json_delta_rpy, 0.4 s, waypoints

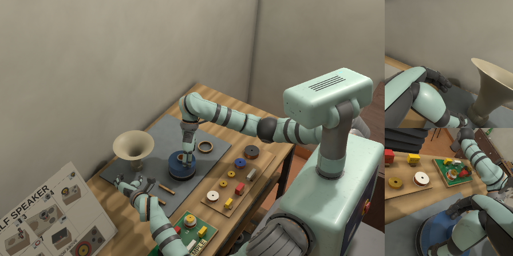R 527 -75 93, 4 -11 -99, -36 93 -12, 60, tips 13 2 104, 19 74 105, 5 74 105. L 654 111 74, 47 -79 -38, -86 -51 0, 53, tips 12 -6 105, 18 -72 105, 4 -72 105. Base. Camera -82 745 1236, 42 -58 -70, -81 -58 -1

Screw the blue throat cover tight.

{"right": {"position": {"x": 22.4, "y": 20.0, "z": -13.5}, "rotation": {"roll": 7.0, "pitch": 2.9, "yaw": -13.1}, "grip": 0.80, "thumb": {"thumb_x": 0.1, "thumb_y": 0.8, "thumb_z": 0.0}, "index": {"index_x": 0.2, "index_y": 1.6, "index_z": 0.0}, "middle": {"middle_x": -1.1, "middle_y": 7.0, "middle_z": 0.0}}, "left": {"position": {"x": 1.2, "y": 0.9, "z": -1.2}, "rotation": {"roll": 0.0, "pitch": 0.1, "yaw": 0.0}, "thumb": {"thumb_x": 0.0, "thumb_y": -0.1, "thumb_z": 0.0}, "index": {"index_x": 0.0, "index_y": 0.1, "index_z": 0.0}, "middle": {"middle_x": 0.2, "middle_y": 0.0, "middle_z": 0.0}}}
